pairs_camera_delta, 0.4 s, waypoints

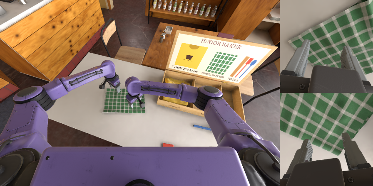R -32 65 728, 0 49 87, 74 -58 33, 58. L -178 -36 784, 0 49 87, 76 57 -32, 60. Base. Head 0 60. Camera 730, 0 -50 -87

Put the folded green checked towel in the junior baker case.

R: position x=-60 y=+25 z=-2 rotation rx=+2.3 ry=+12.3 rz=+23.5 | L: position x=+46 y=-4 z=+14 rotation rx=+0.2 ry=-12.7 rz=-22.3 | base forward=+0 left=+0 turn_left=+0.0 | head pan=+0.0 tilt=-0.2
